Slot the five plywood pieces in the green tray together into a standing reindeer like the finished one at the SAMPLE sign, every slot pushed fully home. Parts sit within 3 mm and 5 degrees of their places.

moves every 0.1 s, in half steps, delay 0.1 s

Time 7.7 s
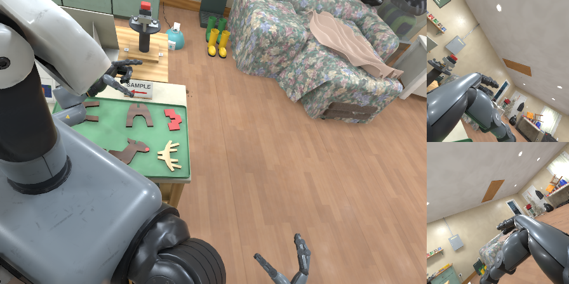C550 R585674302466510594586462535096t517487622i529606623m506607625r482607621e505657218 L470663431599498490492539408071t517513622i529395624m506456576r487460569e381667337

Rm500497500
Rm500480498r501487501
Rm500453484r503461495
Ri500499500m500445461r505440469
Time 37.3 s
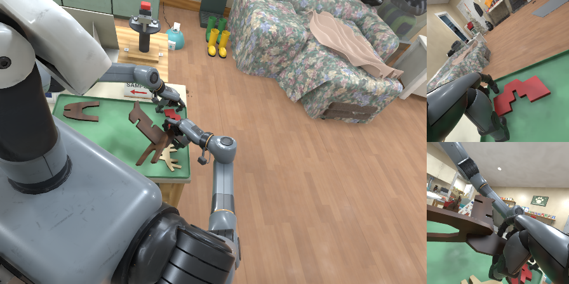C550 R505697403435574517448441562020t515520608i526573608m506540568r487538563e543667298 L503721455500600500411500455033t517488612i527420613m506457574r487460567e421639393

L498514499i500499500
L498516501
L498516501
L498516499i500499501
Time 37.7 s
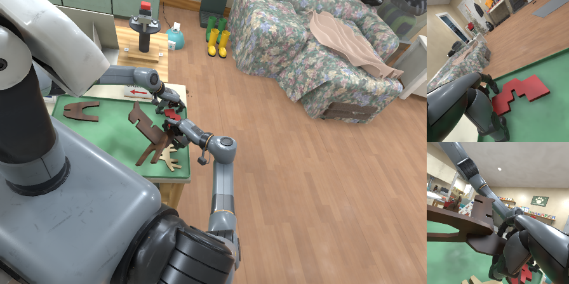C550 R505697403435574517448441562020t515520608i526573608m506540568r487538563e543667298 L503721456500600500411500455033t517488611i527420612m506457574r487460567e421639393

Lt501500501
Li500498501
Lt501497497i500502497
Lt501495497i500504497
Lt500494497i499506497
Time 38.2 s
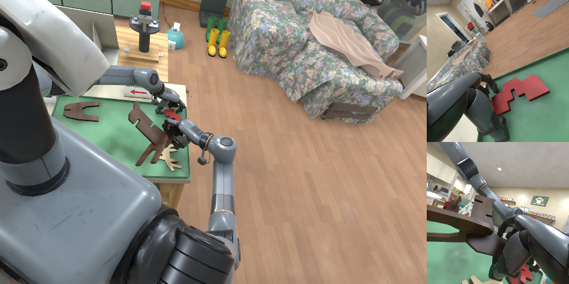C550 R505697403435574517448441562020t515520608i526573608m506540568r487538563e543667298 L503722456500600500411500455031t517486609i527420610m506457574r487460567e421639392

Lt500495499i500506499
Lt500495500
Lt500495500i500505500
Lt500499500i500500501
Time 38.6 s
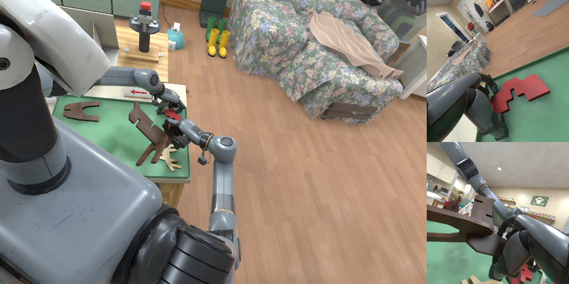C550 R505697403435574517448441562020t515520608i526573608m506540568r487538563e543667298 L503722456500600500411500454024t517482608i527425609m506457574r487460567e421640392

Lt500495499i499506499m500500499r500500499
Lt501488497i499512496m500500497r500500497
Lt502484496i499516494
L498506499m500500497r500500497
Lt502484496i499516494m500500497r500500497
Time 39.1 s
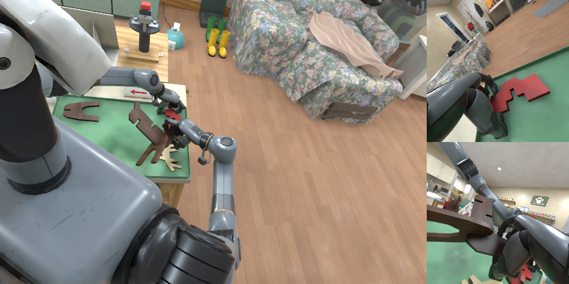C550 R505697403435574517448441562020t515520608i526573608m506540568r487538563e543667298 L503722456500600500411500454022t517480607i526426608m506457572r487460564e422640392

Lm500500497r500500497
Lt502484496m500500497r500500497
hold
Lm500504500r500502502
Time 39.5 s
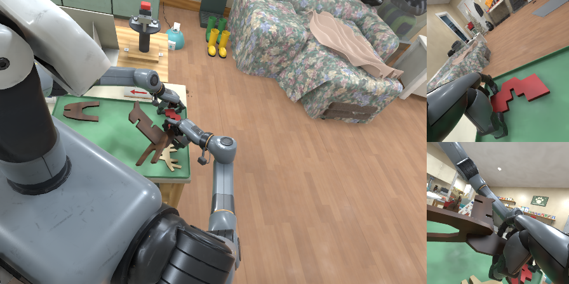C550 R505697403435574517448441562020t515520608i526573608m506540568r487538563e543667298 L503722456500600500411500454022t517480607i526426608m506456568r487460560e422640392

hold
Lm500503501r500502502
Lm500502502r500502502
Lm500502502r500502502
Lm500502502r500502502
hold
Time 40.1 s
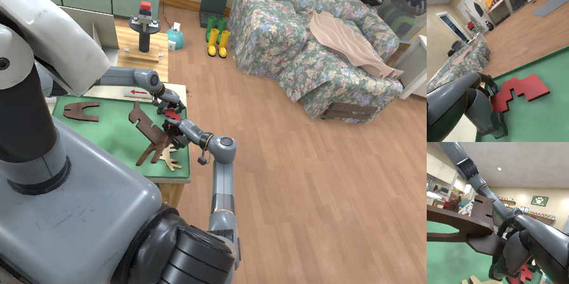C550 R505697403435574517448441562020t515520608i526573608m506540568r487538563e543667298 L503722456500600500411500454019t517480607i526426608m506463571r487464565e422640392

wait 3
L498502499
L498498499
L498494501
L498488501
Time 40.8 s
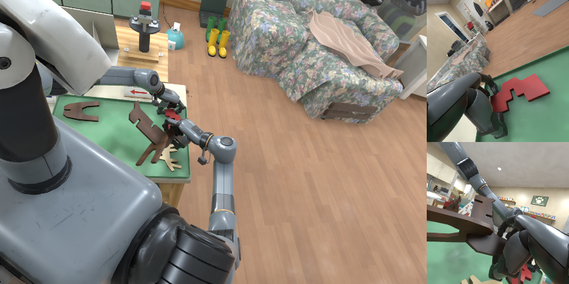C550 R505697403435574517448441562020t515520608i526573608m506540568r487538563e543667298 L502722456500600500411500455019t516480607i526426608m506463571r487464565e421639393

L500480500
L502472499
L500464500
L500458500
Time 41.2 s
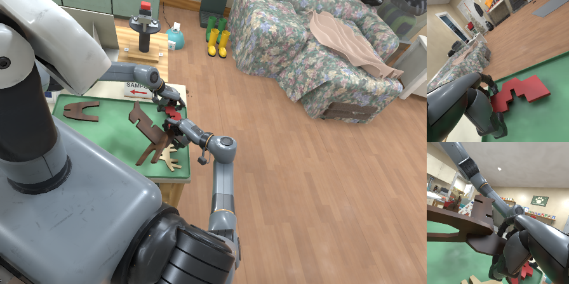C550 R505697403435574517448441562020t515520608i526573608m506540568r487538563e543667298 L503717456500600500411500455019t516480607i526426608m506463571r487464565e418636394

L500454500
L500456500
L499474498
hold
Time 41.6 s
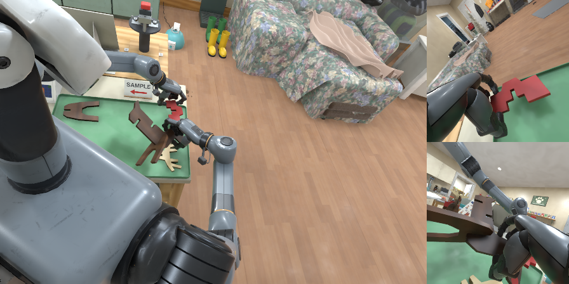C550 R505697403435574517448441562020t515520608i526573608m506540568r487538563e543667298 L502709455500600500411500455019t516480607i526426608m506463571r487464565e415631396

L500498500
hold
hold
hold
R482496497497500497500 L498492501496496495500
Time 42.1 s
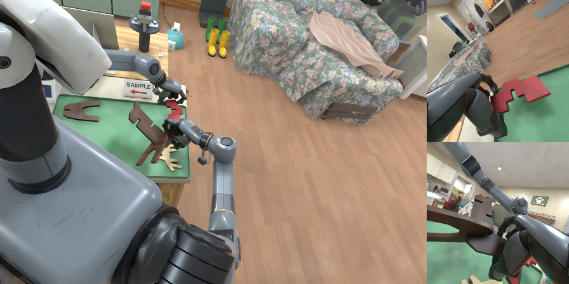C550 R505697403435574517448441562020t515520608i526573608m506540568r487538563e543667298 L502708456500600500411500455019t516480607i526426608m506463571r487464565e415631396

R461494494494498493500 L496484499492492488500
R445494491493498490500 L491472498489490482500
R439494490492498488500 L484466494486488479500
R439492490492498486500 L473454491482486474500
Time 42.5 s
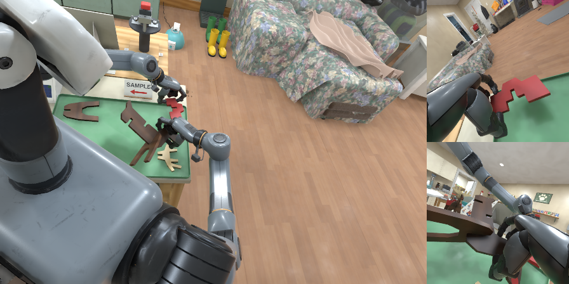C550 R496696402440579513444447564020t515520608i526573608m506540568r487538563e544667297 L502704455510599494414505449019t516480607i526426608m506463571r487464565e409631395

R441492490492498488500 L460448484477486469500
R448494492493498490500 L443442475475484470500
R459494493493498491500 L428444466473484470500
R476496496 L418452459471484477500
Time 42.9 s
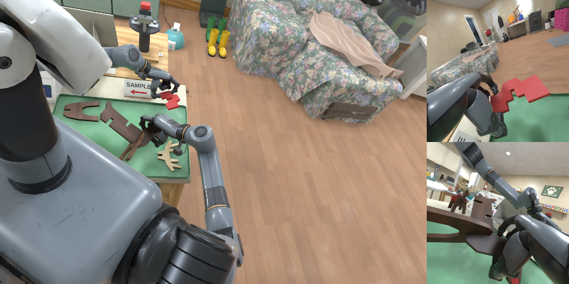C550 R484695400447585507439456566020t515520608i526573608m506540568r487538563e545666299 L492692451532593480423513438019t516480607i526426608m506463571r487464565e391631389

R493498498 L412464454470484483500
L410478453470482490500
L409488451469480492500
L414496454469476492500
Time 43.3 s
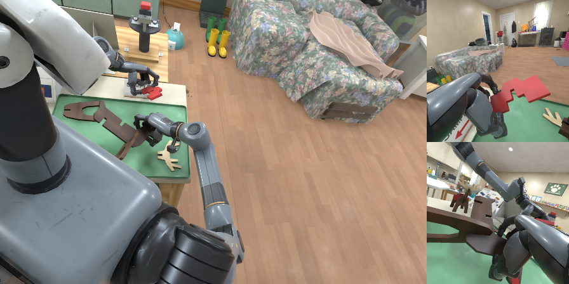C550 R482695400448585506438457566020t515520608i526573608m506540568r487538563e545666299 L473685441545583466434506425019t516480607i526426608m506463571r487464565e372625379

L419504456470472490500
L429510462471470487500
L443510468475468484500
L453510472478468481500
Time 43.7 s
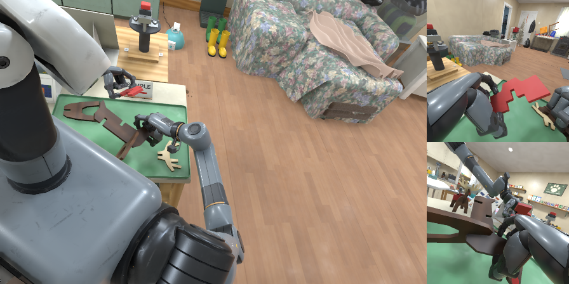C550 R482695400448585506438457566020t515520608i526573608m506540568r487538563e545666299 L457686432560570462452493413019t516480607i526426608m506463571r487464565e360620367

L457510475482470480500
L460508478484472480500
L465506481484474482500
L473504485487478483500
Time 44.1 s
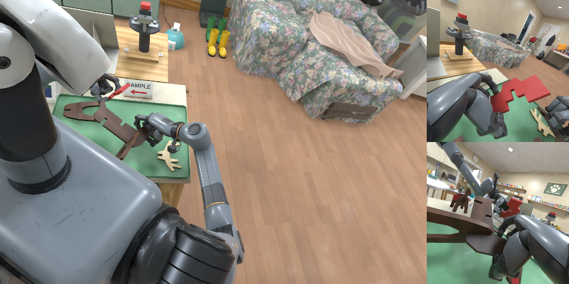C550 R483695400448585506438457566020t515520608i526573608m506540568r487538563e545666299 L449687427577556468471486405019t516480607i526426608m506463571r487464565e354623354

L478502488490484486500
L486502494493490491500
hold
hold
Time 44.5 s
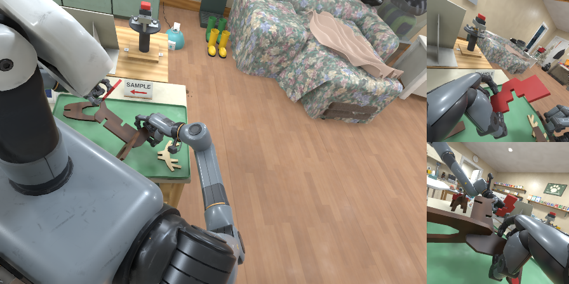C550 R483695399448585506438457566020t515520608i526573608m506540568r487538563e545666299 L445687426584548474480482404019t516480607i526426608m506463571r487464565e352626349

hold
R500498500
L505500495
L518504482
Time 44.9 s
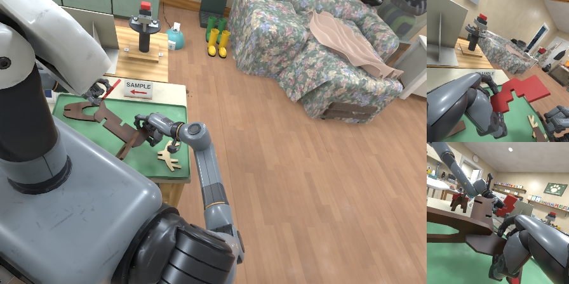C550 R482695400448585506438457566020t515520608i526573608m506540568r487538563e545666299 L446687425584547474480482404019t516480607i526426608m506463571r487464565e352626349

L534510467
L550514455502500499500
L556514449
L553518445
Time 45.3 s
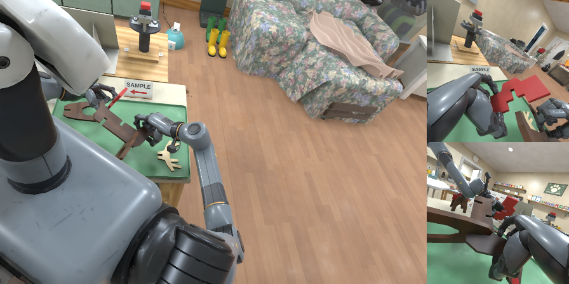C550 R482695400448585506438457566020t515520608i526573608m506540568r487538563e545666299 L455690416584547474480483404019t516480607i526426608m506463571r487464565e353629347

L547520447
L539520454
L527516463
L515510479
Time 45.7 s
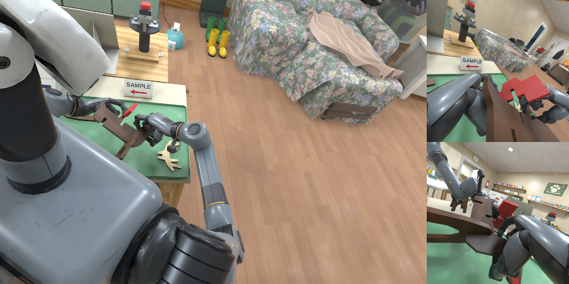C550 R482695400448585506438457566020t515520608i526573608m506540568r487538563e545666299 L464694406584548474480483404019t516480607i526426608m506463571r487464565e354634344

hold
hold
hold
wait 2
L495502497501500498500
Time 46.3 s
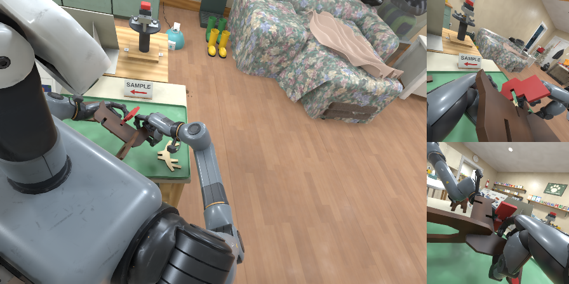C550 R482695400448585506438457566020t515520608i526573608m506540568r487538563e545666299 L464694406584548474480483404019t516480607i526426608m506463571r487464565e354635344

L492504494
L490506493501500498500
L491506492503502495500
L492504488
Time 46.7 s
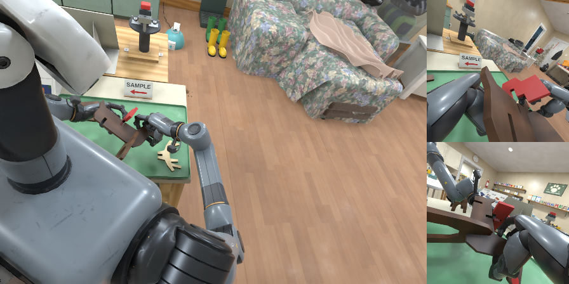C550 R482695400448585506438457566020t515520608i526573608m506540568r487538563e545666299 L463695405585546474479484403019t516480607i526426608m506463571r487464565e354638340

L493502481500500500500
L493500477
L493500477
L495500483
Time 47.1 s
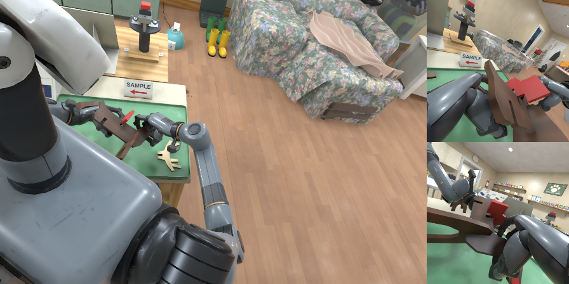C550 R482695400448585506438457566020t515520608i526573608m506540568r487538563e545666299 L461696400585546474479485403019t516480607i526426608m506463571r487464565e353637335

L497500488
L497500490
L497500490
hold
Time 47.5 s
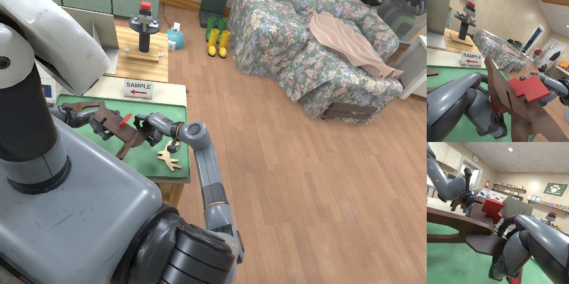C550 R482695400448585506438457566020t515520608i526573608m506540568r487538563e545666299 L460696398585546474479485403019t516480607i526426608m506463571r487464565e352637333

hold
hold
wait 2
L498500494499500498500
L497500488501500498500
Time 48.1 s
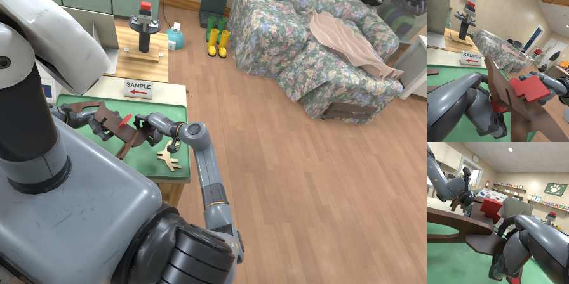C550 R482695400448585506438457566020t515520608i526573608m506540568r487538563e545666299 L460696397585545474479485404019t516480607i526426608m506463571r487464565e353637332

L494500485
L494500485
L496502487
L497500490
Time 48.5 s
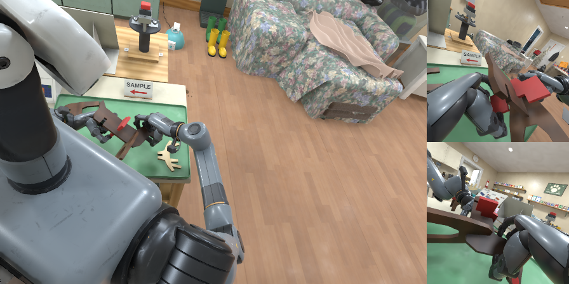C550 R482695400448585506438457566020t515520608i526573608m506540568r487538563e545666299 L459696394586545474478485403019t516480607i526426608m506463571r487464565e352637329

hold
L499500498
hold
hold
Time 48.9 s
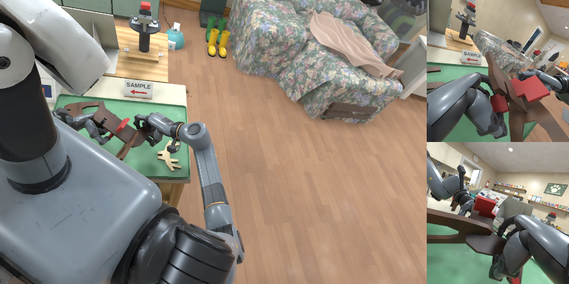C550 R482695400448585506438457566020t515520608i526573608m506540568r487538563e545666299 L459696394586545474479485403019t516480607i526426608m506463571r487464565e352637328

hold
Lt501492498i499508497m500501501r500501501
Lt500500499i500501500m500501500r500501500
Lt500501500i500499500m500500499r500500499
Lt500502500i500499500m500499499r500499499
Li500499500
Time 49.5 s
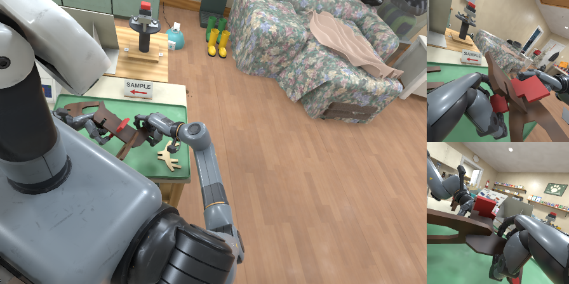C550 R482695400448585506438457566020t515520608i526573608m506540568r487538563e545666299 L459696394586545474478485403020t516481607i527424608m506463571r487465564e352637328

Lt500503500i500498500
Lt500507506i500493507m500498502r500498501
Lt501506505i501493507m500496503r500497502
Lt501504504i500497504r500497502
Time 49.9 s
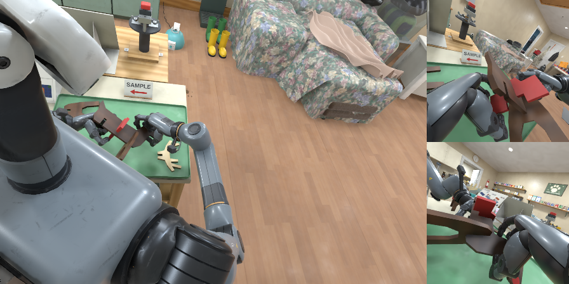C550 R482695400448585506438457566020t515520608i526573608m506540568r487538563e545666299 L459696393586545474478486403030t516487611i527419613m506462572r487463565e352637328

Lt501502501m500496502r500498501
Lr500498501
Lm500498501
Li500501499
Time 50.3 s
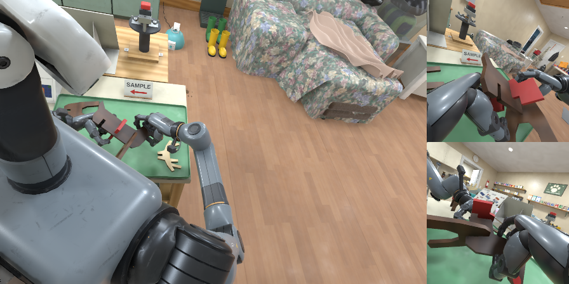C550 R482695400448585506438457566020t515520608i526573608m506540568r487538563e545666299 L459696393586545474478486403036t517490613i527417615m506457575r487460567e352637328

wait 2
R500500500
Re494494500 L500502500e505500496
Re489486499 Le509498495
Re487478499 Le513494494
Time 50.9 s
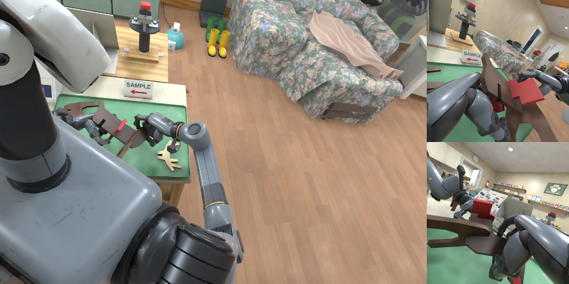C550 R482695400448585506438457566020t515520608i526573608m506540568r487538563e543665299 L459696394586545474478486403036t517490613i527418614m506456575r487460567e353637327

Re487472499 Le513492494
Re487470499 Le515490494
Re487472499 Li500501501e513488494
Re489474499 L500498500e511490495
